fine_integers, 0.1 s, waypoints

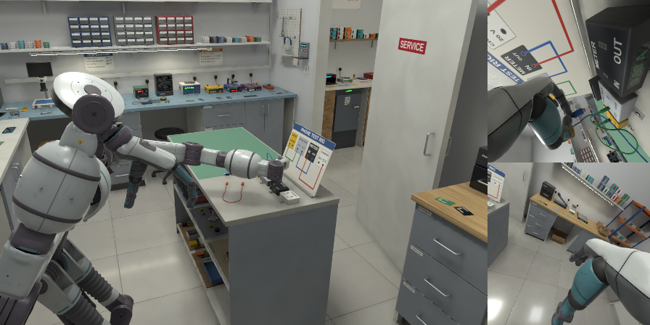R 387 -557 1402, 0 0 -100, 100 0 0, 119, tips 21 -14 152, 30 130 154, 6 130 155. L 887 547 1039, -34 94 -10, -94 -34 2, 0, tips 24 -47 134, 30 -64 136, 9 -56 79. Base. Camera 488 -1377 1825, 11 92 -38, 99 -12 0
38712,-55721,140161,-22197,-22222,-40,11900,2127,-1356,15191,2995,12956,15361,573,13025,15452,88722,54668,103894,-15394,11016,14110,0,2403,-4655,13389,2972,-6387,13579,875,-5602,7920,0,0,0

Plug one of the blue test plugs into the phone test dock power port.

38655,-55682,140228,-22207,-22219,-1,11900,2125,-1353,15192,2996,12954,15362,572,13022,15453,88754,54703,102248,-15361,10909,14343,16,2605,-6204,12539,3065,-4940,12631,880,-5508,7916,1,45,5
